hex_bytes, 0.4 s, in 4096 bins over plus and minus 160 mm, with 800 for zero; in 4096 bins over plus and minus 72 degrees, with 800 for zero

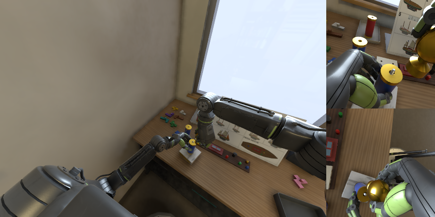R 184 469 338, -21 89 40, 42 45 -79, 33, tips 15 22 124, 23 71 125, 6 70 125, -10 43 56, -22 42 51. L 162 583 365, 76 61 -21, -27 1 -96, 33, tips 16 -22 124, 22 -70 126, 4 -69 125, -12 -63 122, -27 -66 109. Base. Head 27 39. Camera 680, 0 64 77, 100 0 0

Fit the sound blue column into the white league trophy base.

7C67618DA8018047FFCE58008008008008008008008008008008008008008008007F87FF800800800800D02800800800800800800800800800800800800800800800800800800800800
